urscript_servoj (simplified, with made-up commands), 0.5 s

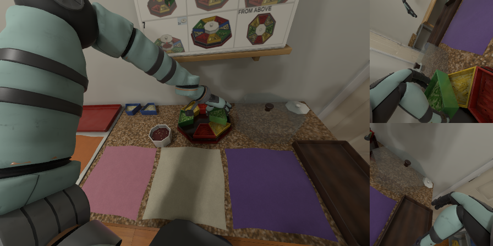R joints 68 92 -35 132 -134 94 -147, 480 -270 975, 0 0 -100, 100 0 0, 81, tips 13 -10 103, 18 89 104, 3 89 105. L joints 139 49 -146 103 -118 -11 -136, 584 110 885, 29 2 -96, -32 94 -8, 63, tips 13 -2 105, 18 -78 105, 3 -78 105. Torso joints 155. Base. Head 26 36. Camera 199 37 1264, 57 35 -74, 42 -90 -11
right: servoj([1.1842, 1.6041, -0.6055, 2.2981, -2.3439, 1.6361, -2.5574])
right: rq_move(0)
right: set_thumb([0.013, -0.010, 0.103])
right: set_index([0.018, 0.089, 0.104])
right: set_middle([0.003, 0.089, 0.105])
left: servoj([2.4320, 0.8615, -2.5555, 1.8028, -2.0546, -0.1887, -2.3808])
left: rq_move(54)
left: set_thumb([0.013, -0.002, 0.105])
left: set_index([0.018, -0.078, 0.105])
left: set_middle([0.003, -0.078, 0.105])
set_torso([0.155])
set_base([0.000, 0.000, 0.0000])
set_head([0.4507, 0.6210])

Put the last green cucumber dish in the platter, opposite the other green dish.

right: servoj([1.1834, 1.6042, -0.6055, 2.2993, -2.3445, 1.6358, -2.5562])
left: servoj([2.3428, 0.8050, -2.5353, 1.6315, -2.2631, -0.2644, -2.1297])
left: rq_move(101)
left: set_thumb([0.013, -0.017, 0.105])
left: set_index([0.017, -0.069, 0.106])
left: set_middle([0.003, -0.073, 0.105])
set_base([0.000, 0.000, 0.0001])
